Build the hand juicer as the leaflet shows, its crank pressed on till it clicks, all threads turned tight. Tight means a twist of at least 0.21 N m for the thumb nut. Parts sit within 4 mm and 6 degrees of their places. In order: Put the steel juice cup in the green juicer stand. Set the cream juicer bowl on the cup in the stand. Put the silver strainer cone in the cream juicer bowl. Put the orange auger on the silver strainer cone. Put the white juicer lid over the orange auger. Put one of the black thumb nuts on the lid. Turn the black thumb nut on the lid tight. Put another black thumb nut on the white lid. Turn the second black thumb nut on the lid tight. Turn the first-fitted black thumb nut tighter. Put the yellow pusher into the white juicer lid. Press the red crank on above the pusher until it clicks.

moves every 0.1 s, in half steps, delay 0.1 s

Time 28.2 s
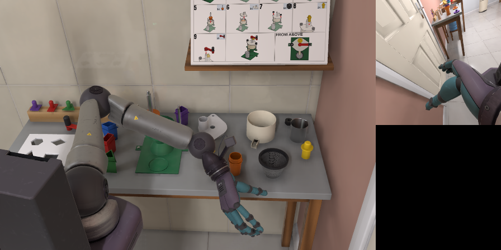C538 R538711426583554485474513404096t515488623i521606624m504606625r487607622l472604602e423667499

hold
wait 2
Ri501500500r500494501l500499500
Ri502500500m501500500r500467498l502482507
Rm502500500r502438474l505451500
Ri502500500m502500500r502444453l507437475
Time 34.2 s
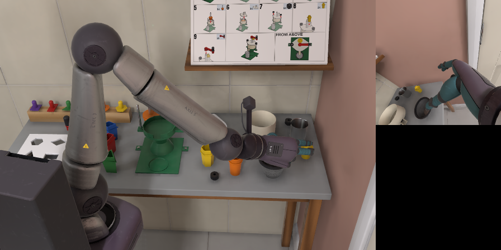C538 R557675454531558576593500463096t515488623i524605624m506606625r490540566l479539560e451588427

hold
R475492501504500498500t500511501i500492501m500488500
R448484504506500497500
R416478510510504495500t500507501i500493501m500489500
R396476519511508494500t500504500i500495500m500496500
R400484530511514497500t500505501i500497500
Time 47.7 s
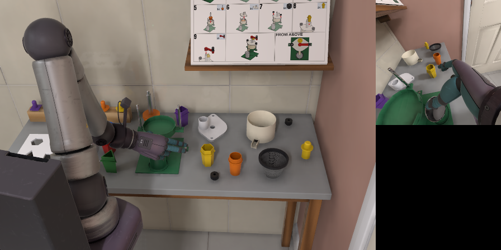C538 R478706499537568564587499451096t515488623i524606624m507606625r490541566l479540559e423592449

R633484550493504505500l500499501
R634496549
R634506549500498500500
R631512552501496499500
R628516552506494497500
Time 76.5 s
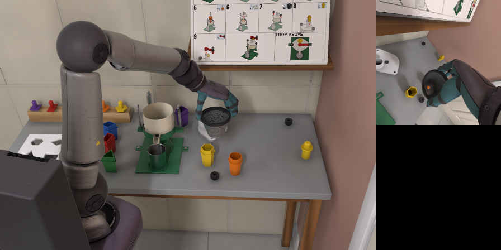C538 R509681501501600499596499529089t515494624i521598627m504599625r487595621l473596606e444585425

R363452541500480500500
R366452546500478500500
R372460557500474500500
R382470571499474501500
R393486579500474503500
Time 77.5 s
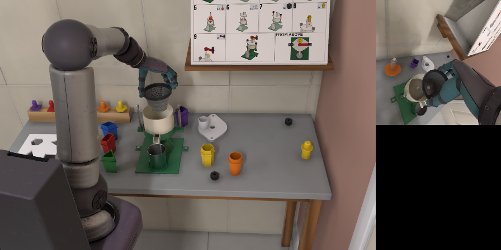C538 R464674526501600499583500555089t515494624i521598627m504599625r487595621l473596606e440585428

R494508503
R499502499
hold
hold
R503510500503498503500
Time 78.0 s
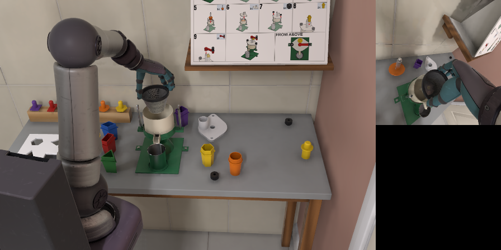C538 R463676527501600499583500556089t515494624i521598627m504599625r487595621l473596606e441586430

R503524500t499519501i499494501m501492500
R504536498503498503500
R501542499
R501546499
R501546499
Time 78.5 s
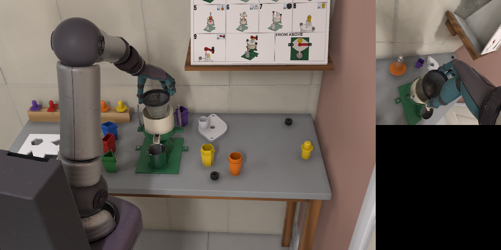C538 R463683528499600501582500557089t514494624i521597627m504598625r487595621l473596606e442587432

R501542496t501519502i499495501m501493500
R500536497
R500524497
hold
hold
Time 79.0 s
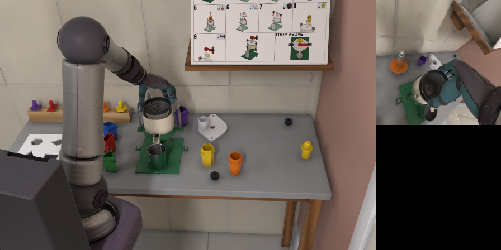C538 R463689528499600501582500557089t514493624i521597627m504598625r487595621l473596606e443588436

hold
R500498497
Rt502519502
R500500497
R500504497500502500500
R500508497
R500512497
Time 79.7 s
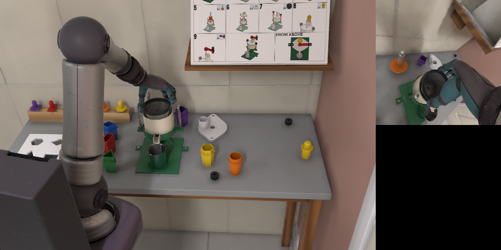C538 R463690528499600501582500557089t515493624i521597627m504598625r487595621l473596606e443588436

R501512496
R500514497e495504509
R501494499e499500499
Re501498496
R501486499
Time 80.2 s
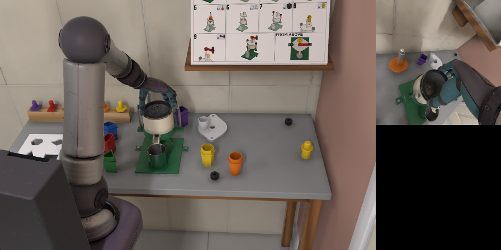C538 R463692528499600501582500557089t515493624i521598627m504598625r487595621l473596606e443588437

hold
hold
hold
R500500497
R501504496
R501508496
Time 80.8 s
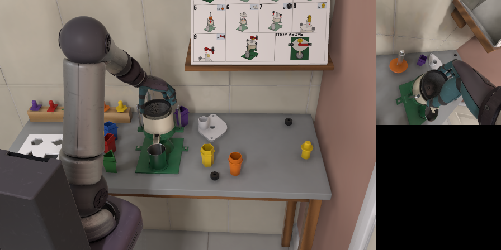C538 R463691528499600501582500557089t515493624i521598627m504598625r487595621l473596606e444588437

R500510497
R500512497
R501512499
R501512499
R501512499
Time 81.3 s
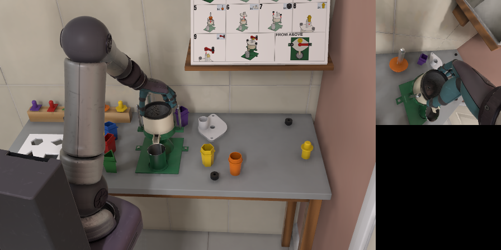C538 R463693528499600501582500557089t515493624i521598627m504598625r487595621l473596606e444589438

R500512497
R500498497
hold
Rt499519502r501499501
hold
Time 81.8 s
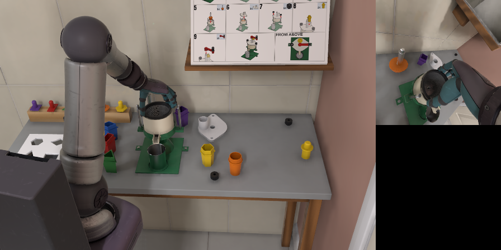C538 R463693528499600501582500557089t515494624i521598627m504598625r487595621l473596606e444589438

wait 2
Rt500511502i500497501m500496501r500499500
R500500497500498500500t500502500i500499500m500499500r500499500
Rt500498500i500502500m500502500r500502500l500501499
R500496497500500500500t500496500i500504499m500504500r500504500l500503498
R500482497t500492498i500511495m500509499r500510499l500508496
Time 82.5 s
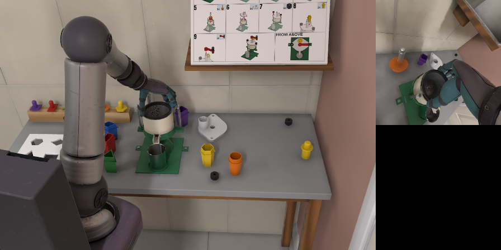C538 R463693528500600501582500557093t514491623i521598627m504600625r488596622l473596606e444589438

R500466497t501491497i500519491m500511498r500514498l500510495
R500450497t501494498i500512494m500507498l499508495
R501442499t500498499i500504498r500506498
R503446497i500499500l499503498
R501452499l500502498
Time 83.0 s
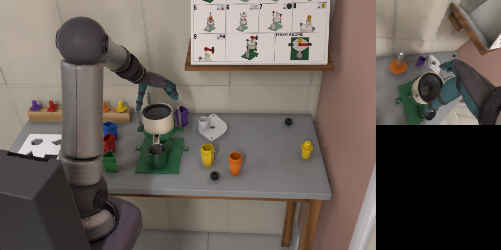C538 R463685528500600501582500557096t515483621i521607624m504610623r488611620l472605601e442587433

R500468497
Rl500502499
R500492497
hold
hold
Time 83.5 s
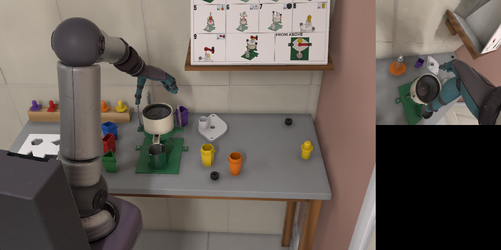C538 R463681528500600501582500557096t515483621i521606624m504610623r488611619l472607600e442586431

hold
Ri501504498l499502499
Rt500501500i501503498r500491502l500499500
Rt500503501i502502499m501498501r500460498l501479508
Rt500503502i503501500m502497502r502434472l505446500
Rt500503502m502497502r502443452l507435473
Rm501498501r502470455l505455454
Rr501494476l502483462
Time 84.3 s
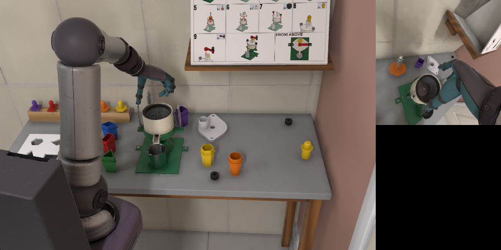C538 R463681528500600501582500557096t515487623i524606624m506607625r489542584l478545589e442586431

Rl501499482
Rr501500498l501500498
R501498501503504503500t500512501i500488501m500488500r500500495l501501497
R502494507509512505500
R501492517517522510500t500513501i500487500m500488500
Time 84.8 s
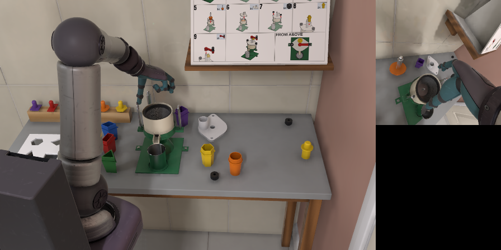C538 R463681528499600502583500556092t515492624i524599626m506600625r490540568l479539561e442586432

R500488524525532514500t500508501i500489500m500488500
R500488533533540517500i500488500m500488500
R499486537539548517500i500487500m500488500
R499486540543552515500t500501498i500489500m500488500
R498484541546554512500t500506499i500495500m500495500
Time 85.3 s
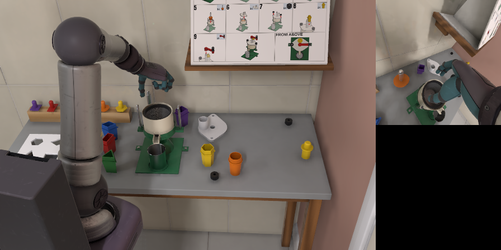C538 R463679534492598519593500537064t515504625i524582625m506584625r490540566l479539559e442587433

R495484541549554509500t500509499i500496500m500495500
R494484543548554506500t500510500m500497500
R494486543550554502500t500506500i500499500m501500500
R494486543550554499500t501504500i500497500m500497500r500501499
R492488541548552495500t500504500i500499500m500499500r500501500
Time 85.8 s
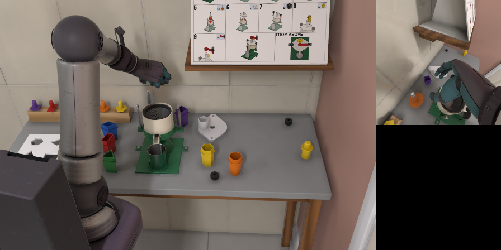C538 R462676544500586551600500501046t515514624i524575625m506575625r490540566l479539559e439588439

R492486541545550492500t500502500m500499500
R492488539541546491500t500509499i500497499m500496499r500500499l500500499
R493490534536540490500t500503500i500501500m501500500r500499500l500500501
R493492529531534490500t500501500m500501500
R494494522525528490500l500500501
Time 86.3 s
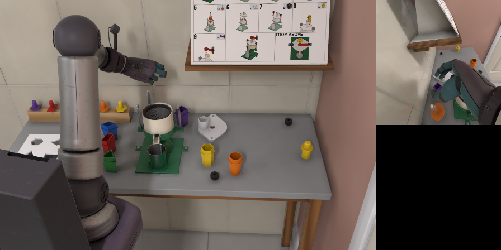C538 R462673553524567570595500468036t515521624i524572625m506572625r490540566l479539559e435593451

R497494516518520492500r500501500
hold
hold
hold
hold
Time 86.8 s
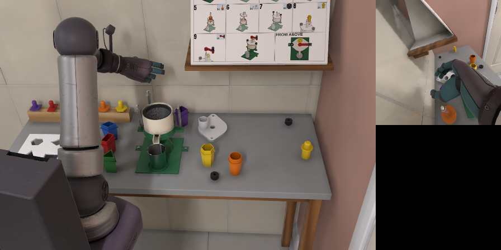C538 R461672557537557573589500455040t515519624i524574625m506575625r490540566l478539560e432597458

R494520500
R487542505
R479566508
R474578511
R471584511
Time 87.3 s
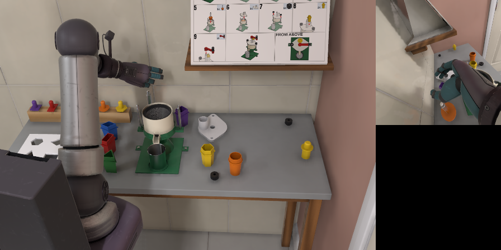C538 R458680558537557573589500455040t515519624i524574625m506575625r490540566l478539560e431600464

R471588511
R472590513
R475590510t500505500i500495500m500495500
R483586506501502501500
R490578502t500505500i500495500m500495500
